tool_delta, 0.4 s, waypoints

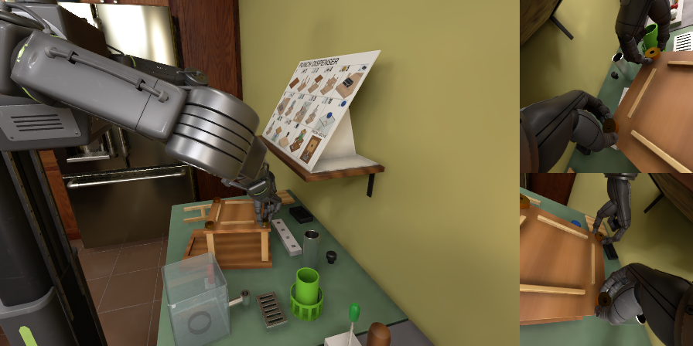R 3 393 641, -5 100 -8, 53 9 84, 19, tips 12 24 104, 20 54 104, 5 56 105, -8 34 49, -18 33 44. L 1 392 798, -9 100 3, -93 -9 36, 19, tips 12 -24 104, 20 -56 105, 5 -55 105, -8 -34 49, -17 -33 44. Base. Camera 549, -1 36 93, 100 2 0

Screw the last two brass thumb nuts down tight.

R499500500499507582485t502517494i499493498m500491497r499501498l500502499 L500499500501497537486t502482494i498510497m500507497r500499499l500499499 B500500500
